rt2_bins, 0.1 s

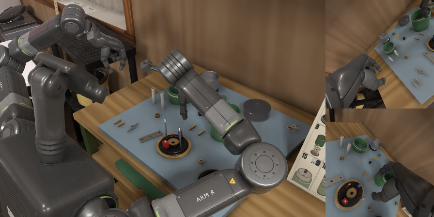R 491 -27 157, 0 -1 -100, 96 27 0, 58, tips 16 10 124, 23 83 125, 6 83 125, -10 40 66, -21 39 60. L 448 292 195, 0 0 -100, -98 21 0, 11, tips 15 -28 124, 15 -65 125, 6 -44 74, -10 -40 66, -22 -39 59. Base. Camera -84 -587 745, 52 62 -59, 74 -67 -6

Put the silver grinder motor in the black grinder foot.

0 138 113 133 128 128 123 118 128 130 128 128 128 128 128 128 128 128 128 128 128 128 128 128 128 128 128 128 128 227 128 128 128 128 128 128 128 128 128 128 128 128 128 128 128 128 128 128
